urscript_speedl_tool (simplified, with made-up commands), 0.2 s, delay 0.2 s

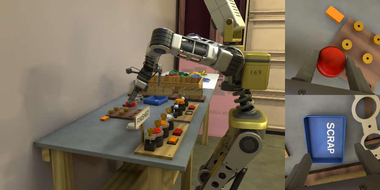R 64 291 1606, 0 100 0, -95 0 32, 79. L -60 320 1270, -48 87 -2, -5 0 100, 48. Base. Camera 417, 0 22 97, 100 0 0

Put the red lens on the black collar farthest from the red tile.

right: speedl(in_tool([0.000, 0.000, 0.000, 0.00, 0.00, 0.00]), a=5)
right: rq_move(72)
left: speedl(in_tool([-0.208, 0.025, -0.132, 0.06, -0.05, -0.13]), a=5)
left: rq_move(150)
set_base([0.000, 0.000, 0.00])
